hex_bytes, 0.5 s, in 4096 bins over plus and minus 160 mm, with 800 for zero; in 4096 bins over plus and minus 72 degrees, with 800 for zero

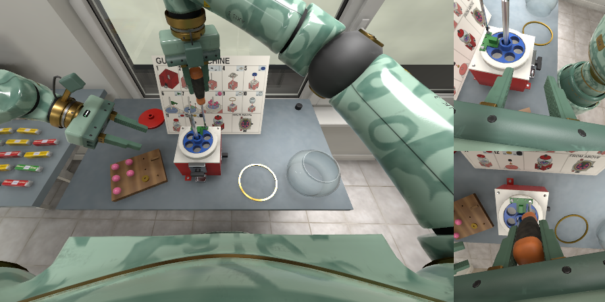R -74 255 342, -1 100 0, 96 1 28, 29. L -228 321 230, 80 60 -1, -1 0 -100, 46. Base. Head 0 60. Camera 557, 0 86 50, 100 0 0

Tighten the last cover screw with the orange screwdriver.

7F67F282C7FF80130AD3D800800800800800800946800800800800800
